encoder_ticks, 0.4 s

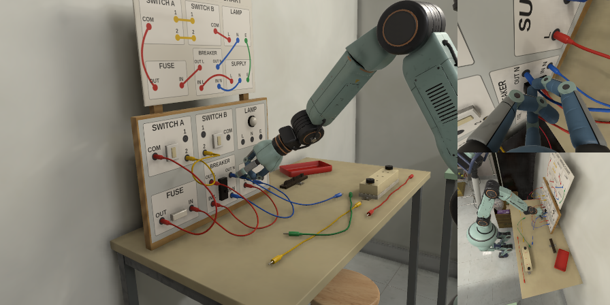R joints 9 8 116 109 24 86, 593 4 125, 78 26 -58, -63 34 -70, 12, tips 0 27 99, 8 1 142, -7 1 142. Torso joints 92. Base. Camera -84 804 425, 65 -73 -21, -75 -66 -6
2147,2134,3368,3292,2322,3026,12,0,27,99,8,1,142,-7,1,142,92,0,0,2048

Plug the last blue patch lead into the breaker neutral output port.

2120,2153,3475,3782,2480,2556,9,0,28,100,-5,0,135,5,-1,135,92,0,0,2048
